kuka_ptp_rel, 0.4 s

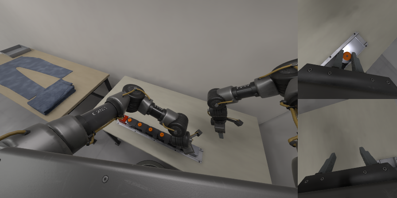R joints 95 28 -143 106 -71 -7 94, 409 -425 119, -16 -50 -85, -95 31 0, 74. L joints 67 -18 -111 93 -49 -37 -66, 305 -217 91, 13 -46 -88, -96 -27 0, 24. Torso joints 916. Base. Camera 125 8 745, 61 7 -79, 12 -99 0

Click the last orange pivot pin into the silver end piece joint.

R: PTP_REL {A1 -0.02, A2 0.15, A3 -0.06, A4 -0.11, A5 0.13, A6 -0.06, A7 -0.25}
L: PTP_REL {A1 -1.37, A2 0.01, A3 -1.44, A4 -1.97, A5 2.38, A6 0.09, A7 -2.40}
L: GRIP(12.6)
